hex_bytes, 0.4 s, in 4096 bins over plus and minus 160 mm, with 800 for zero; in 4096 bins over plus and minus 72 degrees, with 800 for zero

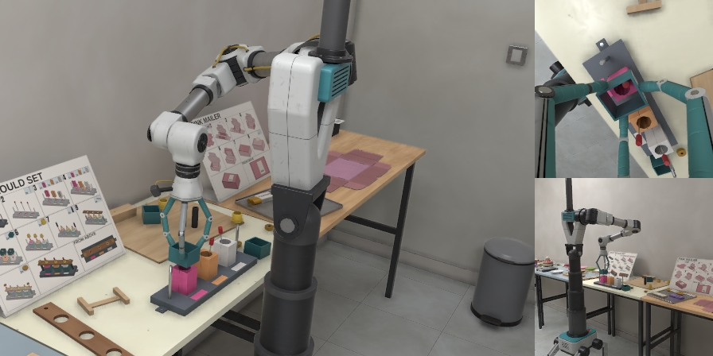R -145 772 1496, -1 100 0, 0 0 100, 53, tips 0 -34 198, 26 16 198, -31 18 199. Base. Camera 1705, 3 35 94, 100 -9 0

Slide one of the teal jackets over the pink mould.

7EF7F585D7FE7E87FCC70800800800800800800800800800800800800
